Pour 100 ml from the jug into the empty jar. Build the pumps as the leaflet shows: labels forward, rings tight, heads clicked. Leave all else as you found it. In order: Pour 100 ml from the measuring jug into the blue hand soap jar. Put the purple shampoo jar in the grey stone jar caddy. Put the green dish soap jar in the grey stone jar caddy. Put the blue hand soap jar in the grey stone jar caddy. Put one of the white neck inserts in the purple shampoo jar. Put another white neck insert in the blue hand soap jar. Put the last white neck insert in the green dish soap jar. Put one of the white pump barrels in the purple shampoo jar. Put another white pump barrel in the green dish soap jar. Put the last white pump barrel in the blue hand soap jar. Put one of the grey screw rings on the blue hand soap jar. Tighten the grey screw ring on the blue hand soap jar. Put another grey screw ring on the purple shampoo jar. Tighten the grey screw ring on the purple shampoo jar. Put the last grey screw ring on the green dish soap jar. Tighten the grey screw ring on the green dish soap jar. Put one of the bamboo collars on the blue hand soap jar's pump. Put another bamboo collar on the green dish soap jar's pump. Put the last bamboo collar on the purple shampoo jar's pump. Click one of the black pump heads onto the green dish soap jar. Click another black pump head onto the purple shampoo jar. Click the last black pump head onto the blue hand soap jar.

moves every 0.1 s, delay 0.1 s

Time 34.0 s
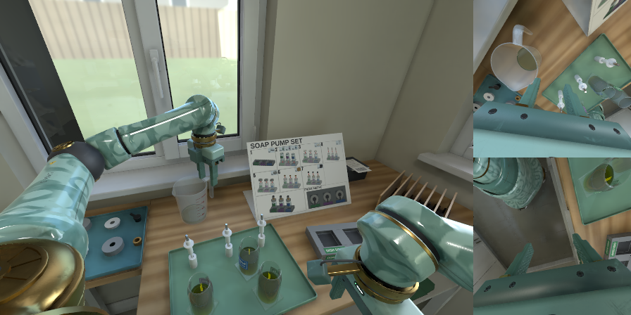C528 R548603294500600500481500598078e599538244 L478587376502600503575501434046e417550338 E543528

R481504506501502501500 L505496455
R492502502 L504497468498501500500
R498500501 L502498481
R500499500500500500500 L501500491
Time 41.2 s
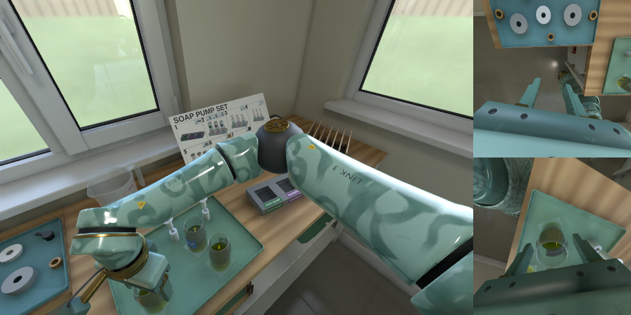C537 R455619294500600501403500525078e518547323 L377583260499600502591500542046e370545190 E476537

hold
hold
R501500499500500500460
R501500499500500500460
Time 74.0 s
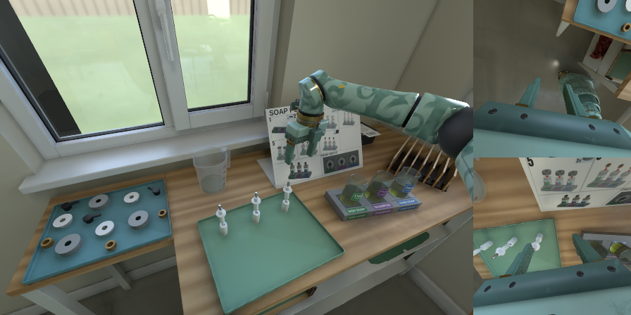C537 R550595377500600501589500546077e597540322 L377583260499600502591500542046e370545189 E476537

B500528553
B500521540
B500514527
B500506513
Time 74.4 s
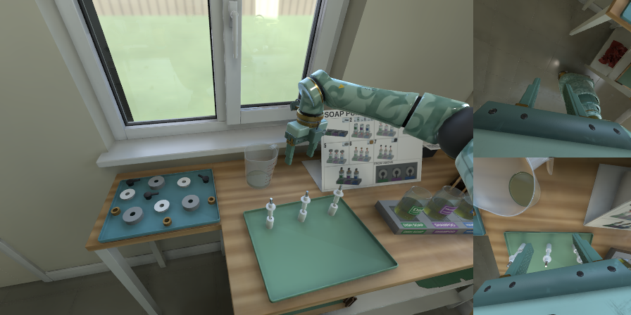C537 R551595377500600501589499546077e598540322 L377583260500600502591500542046e371545190 E476537

B502504509
B505508518
B508515533
B512522548
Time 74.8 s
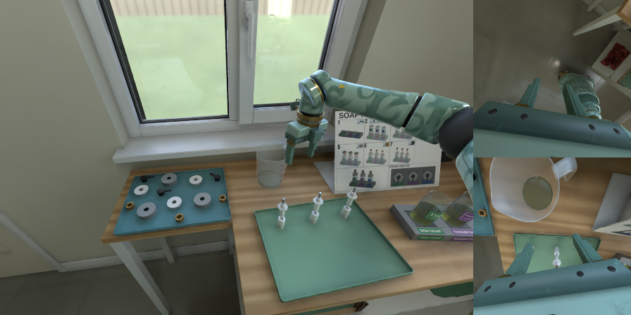C537 R550596377499600501589500546077e596540322 L377582260499600502591500542046e369545189 E476537

B515527559
B516530566
B517533571
B517534573
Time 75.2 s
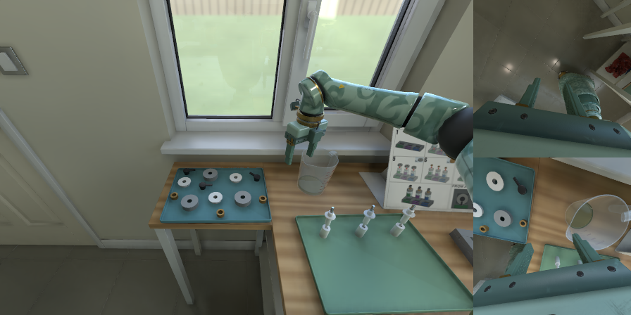C537 R550595377500600501589500546077e597540322 L377583260499600501591500542046e370545189 E476537

B517533572
B515530566
B514527558
B512522547
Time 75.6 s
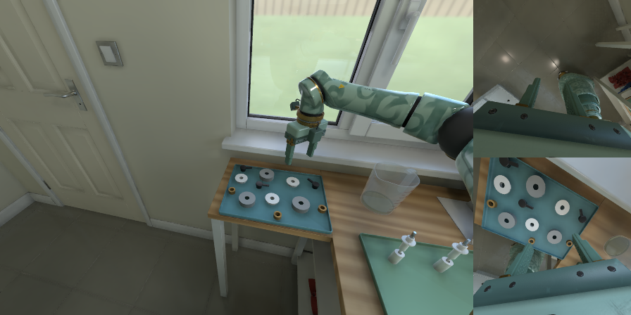C537 R551595377500600501589499546077e598540322 L377583260500600502591500542046e371545189 E476537

B509515534
B505508520
hold
hold
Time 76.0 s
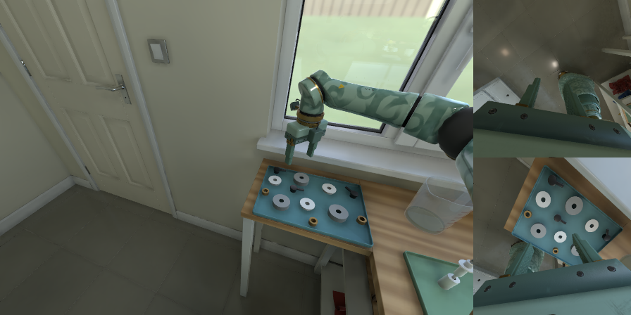C537 R551595377500600501589499546077e598540322 L377583260500600502591499542046e371545190 E476537

hold
hold
hold
hold
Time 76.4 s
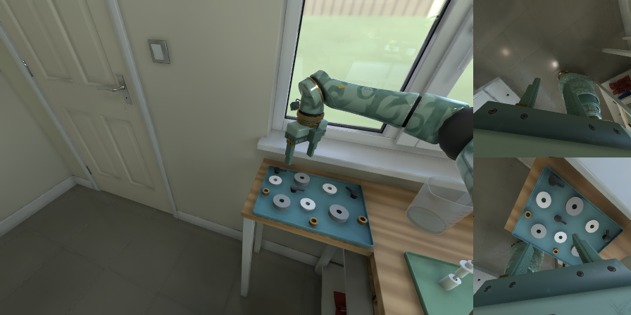C537 R550595377500600501589499546077e597540322 L377583260499600502591500542046e370545190 E476537

hold
R500502504500499500500
R499506509500497500500
R497512517500493500500
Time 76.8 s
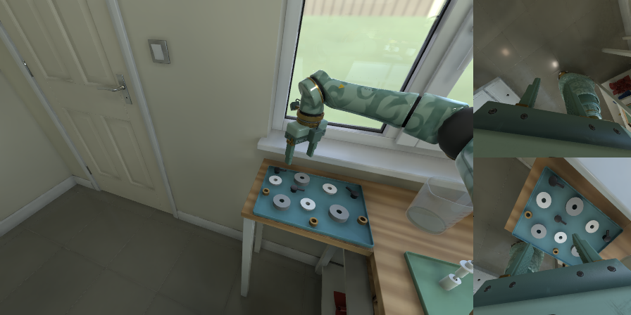C537 R550595378500600501589500546077e597540322 L377583260499600502591500542046e370545190 E476537

R496517524500490500500
R496521527500490500500
R497523526500490500500
R497529520500488500500
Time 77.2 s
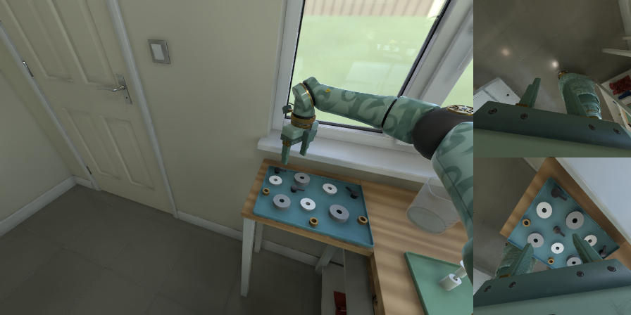C537 R549601386500600501583500556077e588543327 L377583260499600502591500542046e370545190 E476537

R498535514501488500500
R499538508501489500500
R500535504501491500500
R500525501
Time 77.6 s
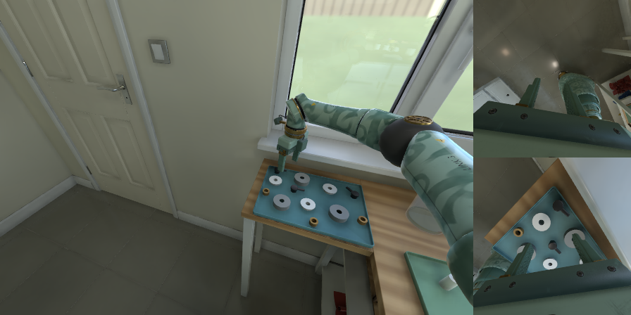C537 R548617394500600500571500570077e579550330 L377583260499600502591500542046e370545190 E476537

R500515500
R500507500
hold
hold
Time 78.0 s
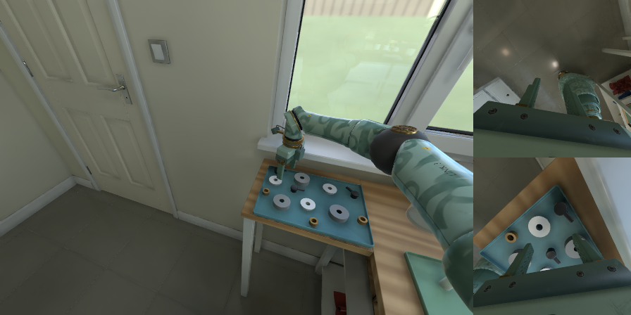C537 R548625394500600501568499573077e577554330 L377583260499600502591500542046e370545190 E476537

hold
hold
hold
hold
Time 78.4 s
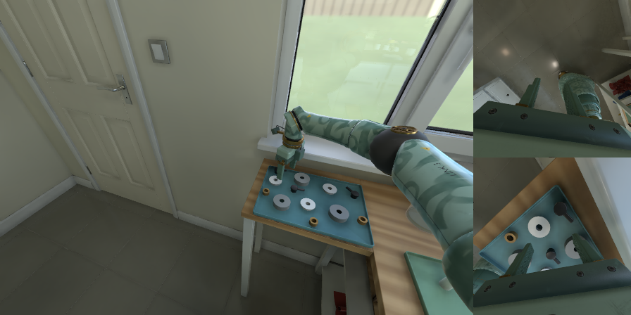C537 R548625394500600501569499573077e577554330 L377583260499600502591500542046e370545190 E476537

R496499500
R492499500
R486499499500499500500
R482499499
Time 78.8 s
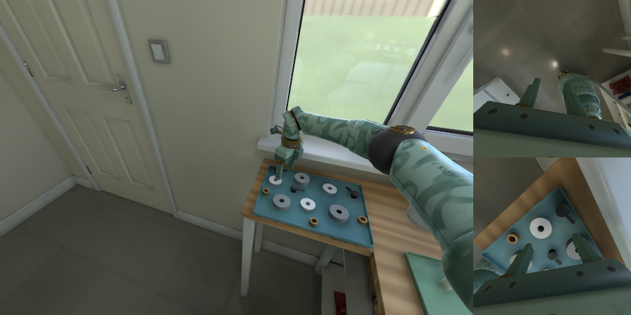C537 R546624395500600501569499573077e576554330 L377583260499600502591500542046e370545190 E476537

R483499499
R489500500
R495500500
hold
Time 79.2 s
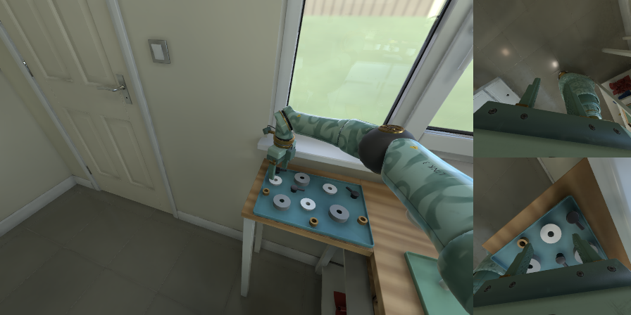C537 R540624394500600501568499573077e572554331 L377583260499600502591500542046e370545190 E476537

hold
hold
hold
hold
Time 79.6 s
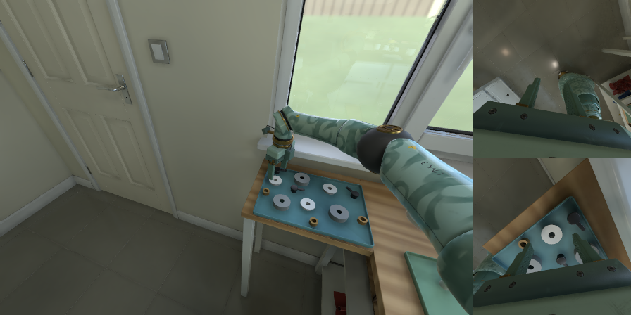C537 R540624394500600501568499573077e571554331 L377583260499600502591500542046e370545190 E476537

hold
R500504499500500500485
R500510499
R500518500
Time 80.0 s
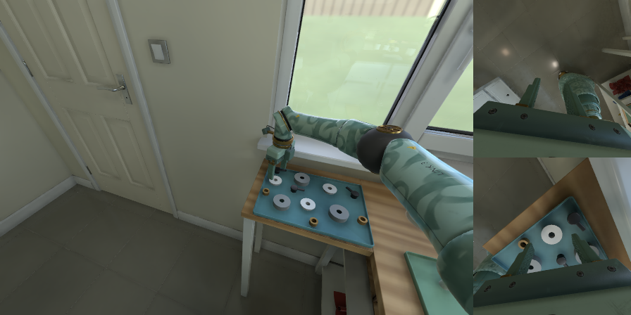C537 R540625394500600501568499573063e571554331 L377583260499600502591500542046e370545190 E476537

R500522500
R500519500
R500512500
R500506499
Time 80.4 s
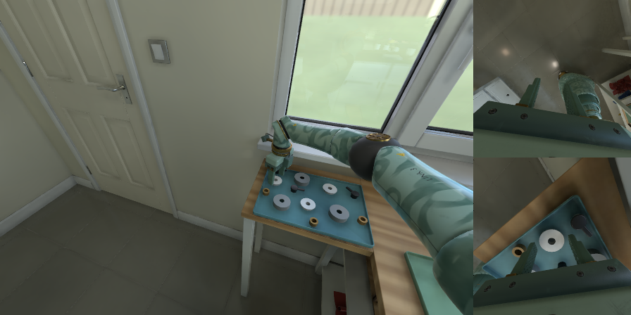C537 R540633394500600501568499573062e568559331 L377583260499600502591500542046e370545190 E476537

hold
hold
R500499500
R500499500500500500460
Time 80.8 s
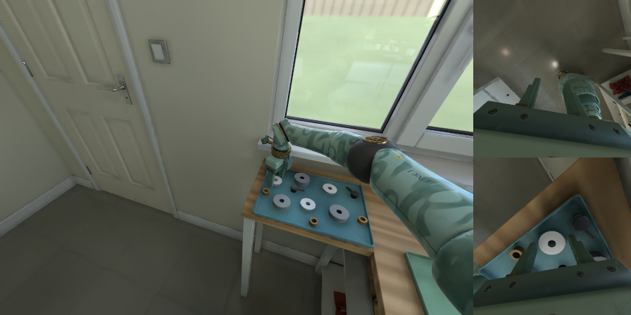C537 R540635394500600501568499573062e568560331 L377583260499600502591500542046e370545190 E476537

R500499500499500500460
R500499500500500500460
R500500500500500500490
R501500499500500500490
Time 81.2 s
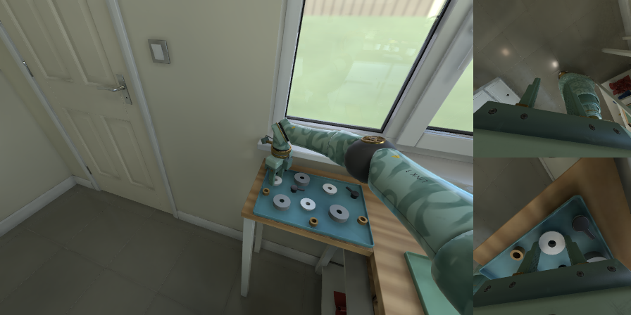C537 R540635394500600500568499573047e567560331 L377583260499600502591500542046e370545190 E476537

R500499499500500500490
hold
hold
hold
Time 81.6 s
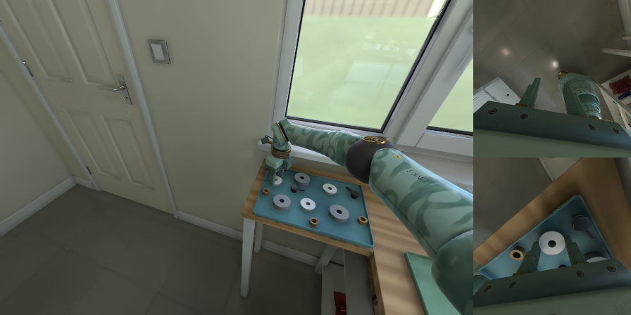C537 R540635394500600501568499573047e567560331 L377583260499600502591500542046e370545190 E476537

hold
R501494500
R501487500
R501475499499501500500
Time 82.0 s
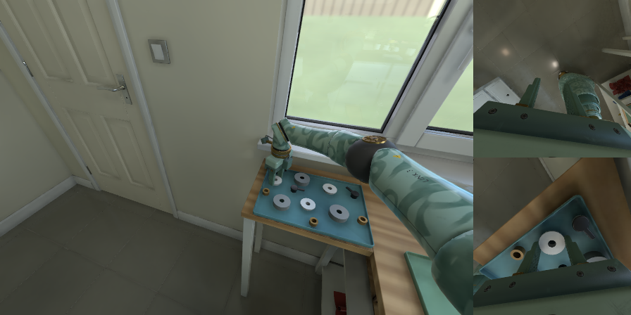C537 R540634394500600500568499573047e568559331 L377583260499600502591500542046e370545190 E476537

R502465499498501499500
R505454498497500496500
R508448498495500495500
R512449497495500495500
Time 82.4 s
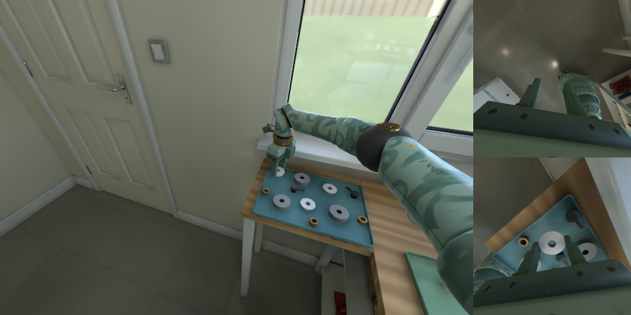C537 R541620394503600498568499573047e570551332 L377583260499600502591500542046e370545190 E476537

R517456497495500495500
R527463496495500495500
R535467495495500495500
R536471495495500495500
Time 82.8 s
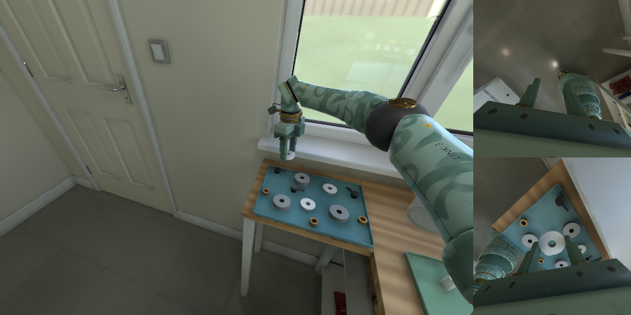C537 R548601393509599491568500573047e572540332 L377583260499600502591500542046e370545190 E476537

R532475496496500496500
R523482497497501497500
R515489498
R507494499499500498500
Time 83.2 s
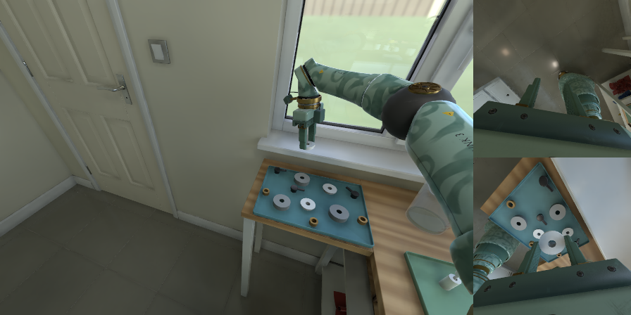C537 R561591391514598486569501572047e575534331 L377583260499600502591500542046e370545190 E476537

hold
hold
hold
hold
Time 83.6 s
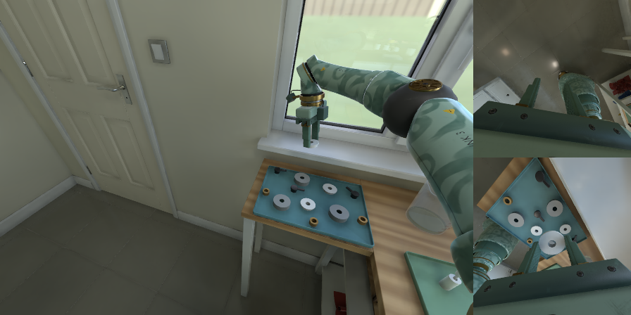C537 R563589391516597485569500572047e575533331 L377583260499600502591500542046e370545190 E476537

B498498496
B494493490
B488488482
B484483474
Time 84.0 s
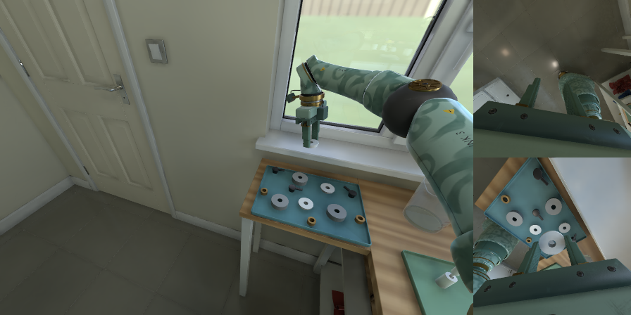C537 R563589391517597485569500572047e577533330 L377583260500600502591500542046e372545190 E476537

B479479467
B475475461
B472472456
B469468450
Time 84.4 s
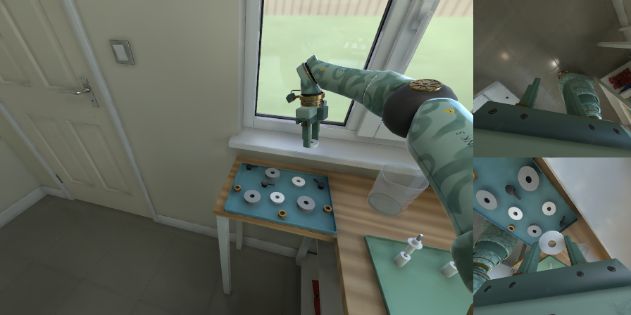C537 R563589391516597485569500572047e579533329 L377583260500600502591500542046e372545191 E476537

B465465445
B462463442
B461462440
B460462438
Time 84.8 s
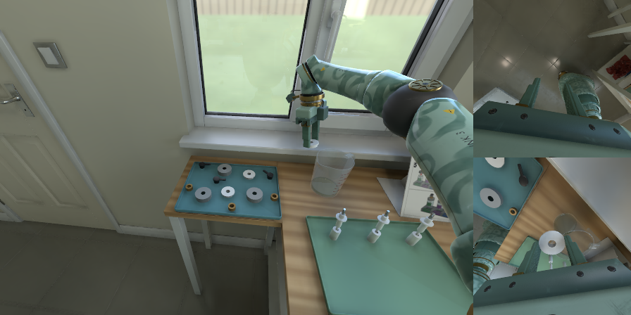C537 R563590391516597484569500572047e575533330 L377583260499600501591500542046e370545189 E476537

B459461437
B459461438
B460461439
B462463441
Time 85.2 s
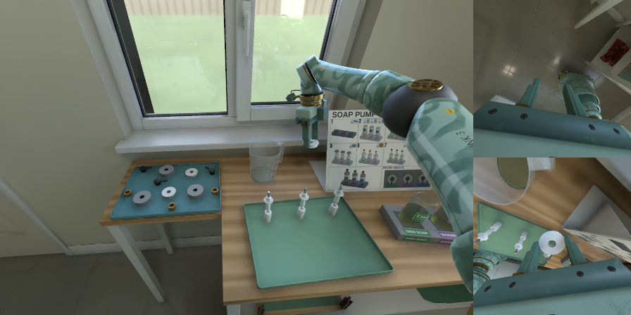C537 R563589391516597485569500572047e575533330 L377583260499600501591500542046e370545189 E476537

B464465443
B467467447
B470469452
B473473457
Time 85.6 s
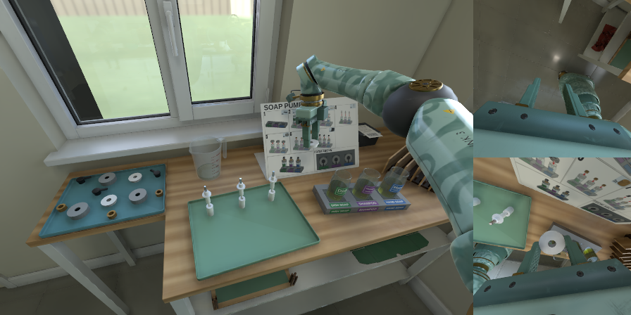C537 R563589391516598485569500572047e575533331 L377583260499600501591500542046e370545190 E476537

B476477464
B481481470
B485485477
B490490484
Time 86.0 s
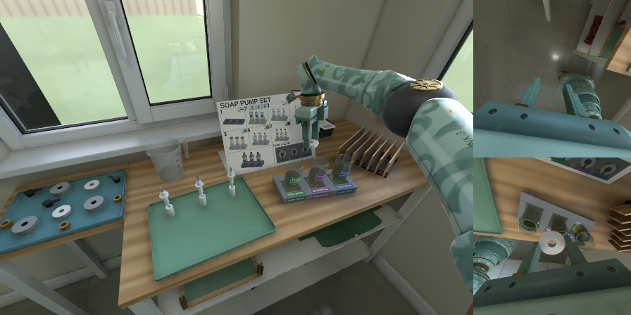C537 R563589391516598485569500572047e575533331 L377583260499600502591500542046e370545190 E476537

B495494492
hold
hold
hold
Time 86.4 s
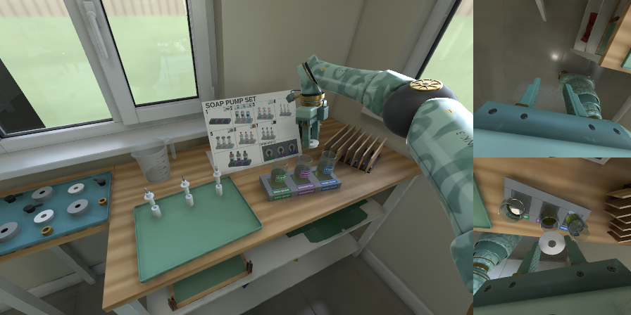C537 R563589391516598485569500572047e575533331 L377583260499600502591500542046e370545190 E476537

hold
hold
R501500498
R501503496
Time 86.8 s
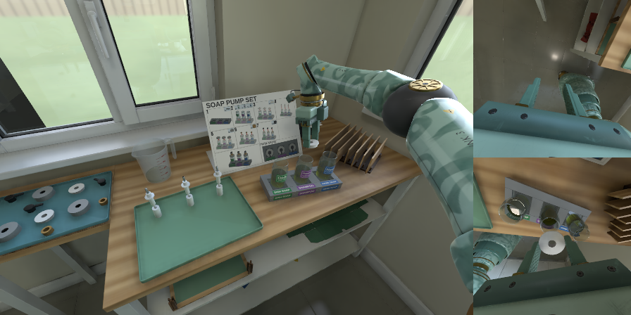C537 R563589391516597485569500572047e575533331 L377583260499600502591500542046e370545190 E476537

R501513497
R501522498
R501522499
R501515500
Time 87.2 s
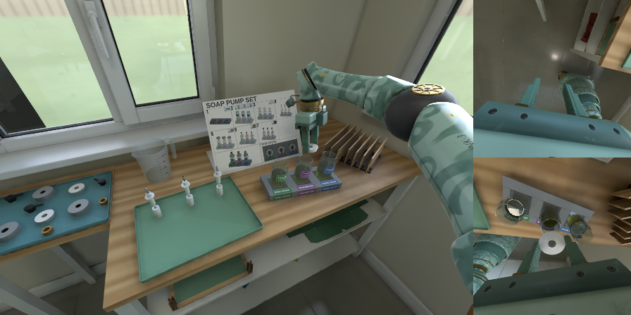C537 R563595390516597485569500572047e577536331 L377583260499600502591500542046e370545190 E476537

R500507499
hold
hold
hold
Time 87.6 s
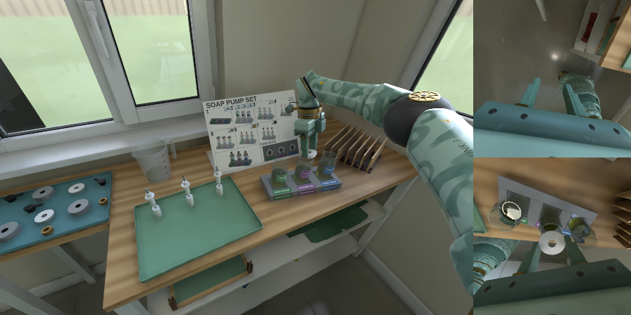C537 R563599390516597485569500572047e577538330 L377583260499600502591500542046e370545190 E476537

hold
hold
hold
R500501500
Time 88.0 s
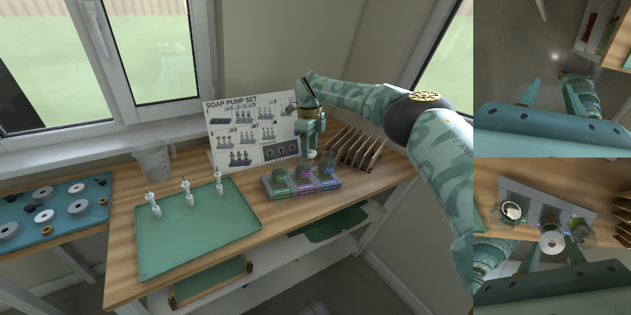C537 R563599390516597485569500572047e577538330 L377583260499600502591500542046e370545190 E476537

R499503500
R499505501
R499505501501499500500
R500505500
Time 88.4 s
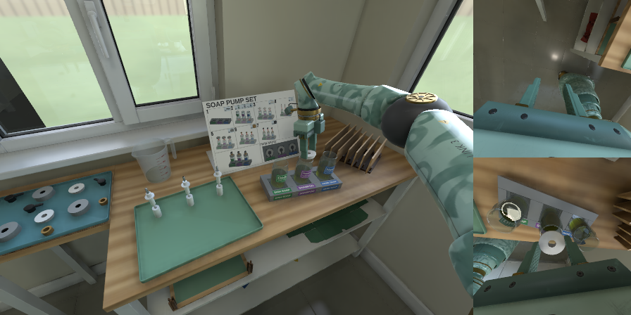C537 R563600390516597485569500572047e576539331 L377583260499600502591500542046e370545190 E476537

R500504500
R499504500500502500500
R499503501501506499500
R499501501502510499500
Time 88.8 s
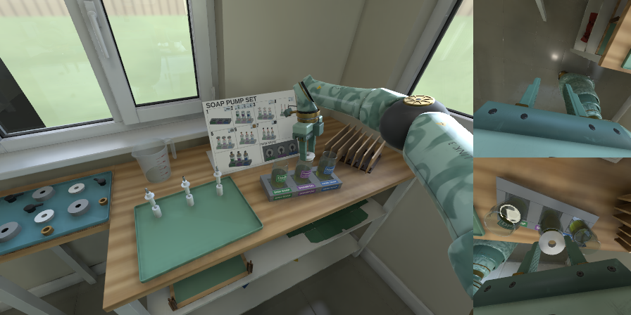C537 R563602391516598485569499572047e576540331 L377583260499600502591500542046e370545190 E476537

R498500501503512499500
R498501501504513500500
R500501501506514503500
R501501500508514505500
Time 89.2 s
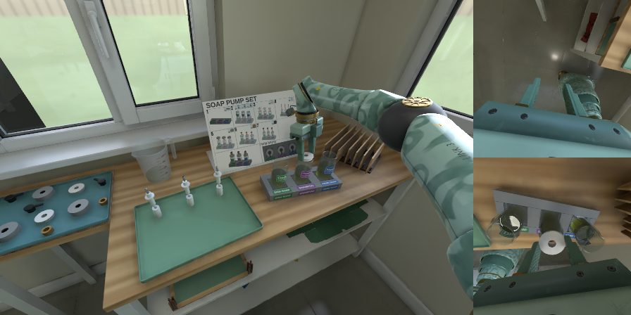C537 R562603391515598487580496560047e577541331 L377583260499600502591500542046e370545190 E476537

R500502499508514506500
R500502499507513506500
R501502499507511506500
R501503499506510506500
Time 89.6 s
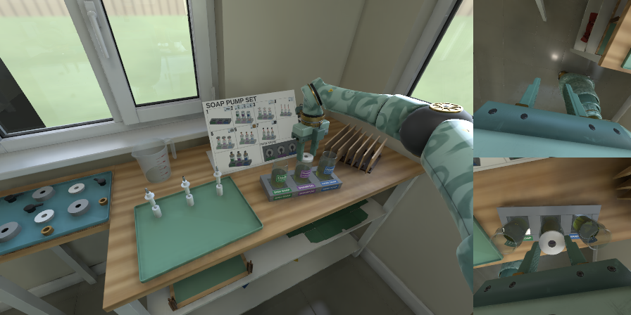C537 R562604391505600496591497541047e586542328 L377583260499600502591500542046e370545190 E476537

R501502499503506504500
R501500499501502501500
hold
R500500500
